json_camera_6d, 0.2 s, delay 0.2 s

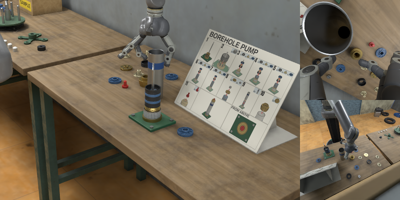R 13 -156 1884, -3 91 42, -96 -14 24, 65, tips 0 -54 176, 30 123 159, 0 34 163, -30 125 157. Base. Camera 806, 2 -90 -44
{"arm": {"position": [0.013, -0.156, 1.884], "rotation": [-0.275, 0.398, -0.875, -0.961, -0.142, 0.237], "gripper": 0.065, "thumb": [0.000, -0.054, 0.176], "index": [0.030, 0.123, 0.159], "middle": [0.000, 0.034, 0.163], "ring": [-0.030, 0.125, 0.157]}, "base": [0.000, 0.000, 0.000]}

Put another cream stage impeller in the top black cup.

{"arm": {"position": [-0.018, -0.156, 1.974], "rotation": [-0.175, 0.420, -0.890, -0.984, -0.092, 0.150], "gripper": 0.043, "thumb": [0.000, -0.035, 0.159], "index": [0.030, 0.124, 0.158], "middle": [0.000, 0.030, 0.160], "ring": [-0.030, 0.124, 0.157]}, "base": [0.000, 0.000, 0.000]}
